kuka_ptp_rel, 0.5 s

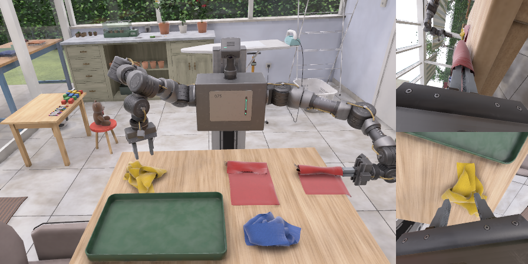R joints 135 37 -125 92 -84 34 106, 530 -360 153, 0 0 -100, 50 -86 0, 51. L joints 75 67 -96 64 -67 94 93, 467 438 18, 4 -100 2, 0 -2 -100, 5. Torso joints 493. Base. Camera 1459 -66 756, -88 -7 -48, -6 100 -4

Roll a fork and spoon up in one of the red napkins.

R: PTP_REL {A1 0.03, A2 -0.03, A3 -0.03, A4 -0.09, A5 -0.04, A6 0.06, A7 -0.09}
L: PTP_REL {A1 -13.13, A2 4.84, A3 17.82, A4 6.66, A5 -4.28, A6 -5.70, A7 -0.90}
L: GRIP(4.8)
